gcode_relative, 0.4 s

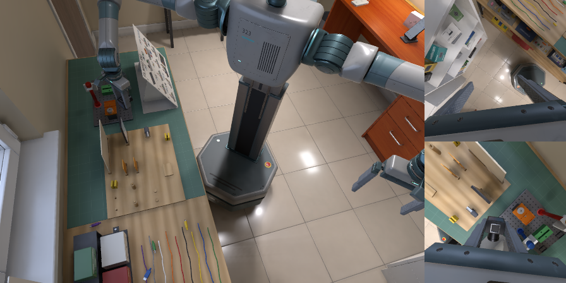R 375 -517 950, 0 0 -100, -19 -98 0, 49. L 433 532 1218, 0 0 -100, 0 -100 0, 128. Base. Camera 930 214 1928, -49 -23 -84, -48 87 5

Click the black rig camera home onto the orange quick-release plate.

T1 G91 G1 X-15.7 Y-73.2 Z-25.2 A0.3 B0.1 C27.8 S39.3
